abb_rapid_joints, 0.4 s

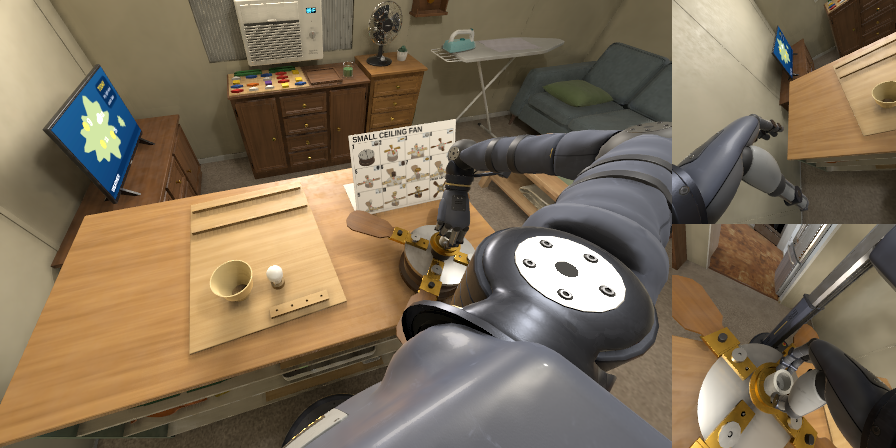R joints 83 94 -116 84 -65 89 31, 236 -562 186, 0 -1 -100, -66 75 0, 29, tips 14 23 124, 24 67 126, 6 67 125, -10 41 57, -22 41 52. L joints 59 94 -29 138 87 -83 46, 379 331 484, 0 0 -100, -100 0 0, 96, tips 15 12 123, 21 -106 124, 4 -106 125, -13 -107 122, -28 -104 102. Torso joints 911. Base. Head -40 50. Camera 109 -49 760, 49 -41 -77, -64 -77 0
T_ROB_R: MoveAbsJ [83.2,94.0,-115.7,83.6,-64.7,89.0,30.7], vmax, fine, tool0;
T_ROB_R: g_MoveTo 29.3;
T_ROB_R: Set_thumb [14.3,22.9,124.3];
T_ROB_R: Set_index [23.6,67.5,125.8];
T_ROB_R: Set_middle [5.8,66.9,125.3];
T_ROB_R: Set_ring [-10.0,41.0,57.1];
T_ROB_R: Set_little [-21.8,40.9,51.7];
T_ROB_L: MoveAbsJ [59.4,93.7,-29.5,137.8,87.1,-82.8,46.3], vmax, fine, tool0;
T_ROB_L: g_MoveTo 96.0;
T_ROB_L: Set_thumb [15.0,12.0,123.1];
T_ROB_L: Set_index [21.1,-105.7,124.2];
T_ROB_L: Set_middle [4.0,-106.2,125.3];
T_ROB_L: Set_ring [-12.5,-106.9,121.5];
T_ROB_L: Set_little [-28.1,-104.4,102.2];
Set_torso [911.1];
Set_base [0.0,0.0,0.0];
Set_head [-39.8,50.4];

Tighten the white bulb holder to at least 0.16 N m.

T_ROB_R: MoveAbsJ [87.8,104.7,-120.6,84.0,-48.6,72.6,58.4], vmax, fine, tool0;
T_ROB_R: g_MoveTo 14.5;
T_ROB_R: Set_thumb [17.1,41.1,120.2];
T_ROB_R: Set_index [22.3,57.9,123.5];
T_ROB_R: Set_middle [5.7,59.6,123.0];
T_ROB_R: Set_ring [-9.9,43.4,55.3];
T_ROB_R: Set_little [-21.7,41.5,50.5];
T_ROB_L: MoveAbsJ [60.1,93.5,-30.1,137.8,87.0,-83.0,46.4], vmax, fine, tool0;
